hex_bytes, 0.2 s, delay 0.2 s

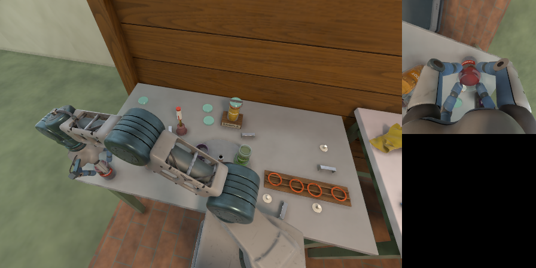R -396 659 307, 1 100 0, -78 1 62, 51, tips 0 -33 157, 35 0 158, 0 36 157, -35 0 157. Base. Camera 756, 0 82 57, 100 0 0

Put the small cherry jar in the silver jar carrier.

7E97DF5D37FA8058C4CB580080080080080080080080080080D8007FC800800800
